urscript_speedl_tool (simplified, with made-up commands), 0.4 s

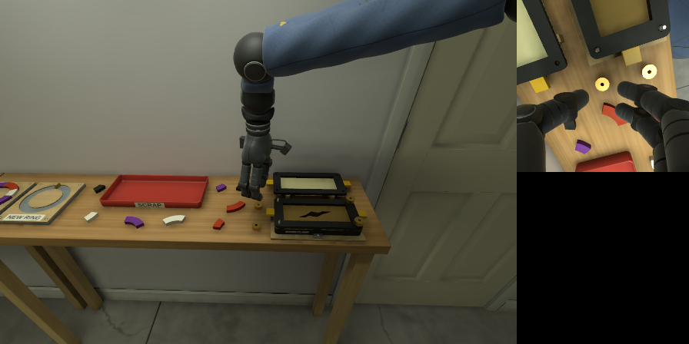R -2 451 559, 0 100 -1, -39 -1 -92, 34, tips 0 -29 176, 15 27 178, -15 27 178. Base. Head 2 35. Camera 1412, 0 58 82, 100 0 0

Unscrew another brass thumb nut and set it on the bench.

speedl(in_tool([0.152, -0.053, -0.027, 0.01, 0.00, 1.79]), a=5)
rq_move(198)
set_thumb([0.000, 0.001, 0.003])
set_index([0.000, 0.000, 0.000])
set_middle([0.000, 0.000, 0.000])
set_base([0.000, 0.000, 0.000])
set_head([0.00, 0.00])
